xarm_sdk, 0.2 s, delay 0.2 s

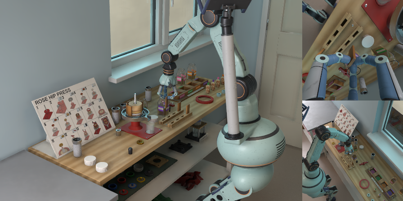R 406 14 133, 6 1 -100, 97 22 6, 6, tips 0 -14 132, 8 6 131, -7 6 131. Base. Camera -818 1816 1041, 55 -74 -39, -80 -60 1
arm.set_servo_cartesian([406.2, 14.1, 132.8, 176.6, 0.2, 102.9])
arm.set_gripper_position(36)
arm.move_thumb(0.0, -13.8, 132.2)
arm.move_index(7.6, 6.3, 130.6)
arm.move_middle(-6.9, 6.1, 131.3)
base.move(0.0, 0.0, 0.0)

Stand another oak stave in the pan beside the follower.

arm.set_servo_cartesian([427.1, 106.7, 176.8, 175.6, -0.1, 120.3])
arm.set_gripper_position(0)
arm.move_thumb(0.0, -8.6, 129.2)
arm.move_index(6.7, 1.2, 128.6)
arm.move_middle(-5.1, 0.3, 128.9)
